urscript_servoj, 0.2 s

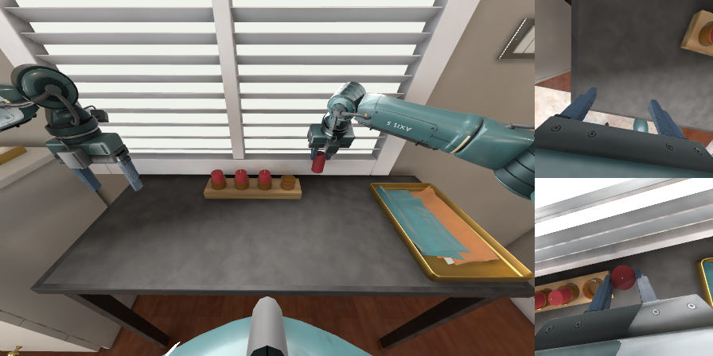R joints 96 35 -88 87 -106 80 -126, 605 -169 142, 44 -1 -90, -1 -100 0, 38. L joints 107 67 -92 101 -81 101 -146, 436 357 165, 1 -1 -100, -1 -100 1, 90. Torso joints 255. Base. Head 0 38. Camera 116 0 435, 79 0 -62, 0 -100 0
servoj([1.6741, 0.6121, -1.5363, 1.5147, -1.8579, 1.3933, -2.2058]) # right
rq_move(167) # right
servoj([1.8606, 1.1777, -1.6049, 1.7644, -1.4131, 1.7669, -2.5486]) # left
rq_move(45) # left
set_torso([0.255])
set_base([0.000, 0.000, 0.0000])
set_head([-0.0002, 0.6641])

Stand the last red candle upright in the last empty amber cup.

servoj([1.6800, 0.5466, -1.5364, 1.5256, -1.8662, 1.4167, -2.1330]) # right
rq_move(175) # right
set_head([-0.0030, 0.6655])
